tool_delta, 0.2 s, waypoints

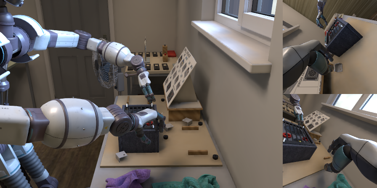R 34 552 956, 31 90 31, 64 -44 63, 51, tips 21 22 153, 33 93 154, 9 93 154. L 43 619 1485, 40 90 -18, -7 23 97, 14, tips 21 -41 153, 33 -75 155, 9 -75 154. Base. Camera 1588, -1 37 93, 100 3 0

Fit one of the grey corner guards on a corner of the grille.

R483484492498502496499t500500500i500501500m500500500 L504495507499497509491t501496499i500502499m500502499 B500500500
